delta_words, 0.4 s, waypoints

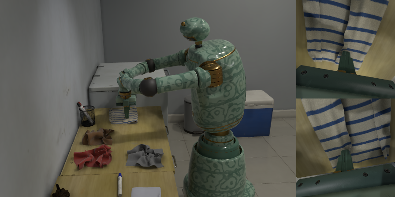R -144 709 1879, 1 100 1, -100 1 -4, 0. L -141 704 1730, 2 100 1, 100 -2 5, 0. Base. Camera 1482, -1 33 94, 100 3 0

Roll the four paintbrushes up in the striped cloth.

R left 20 down 8 tipaway 0 open 4 L left 1 down 2 B500500500
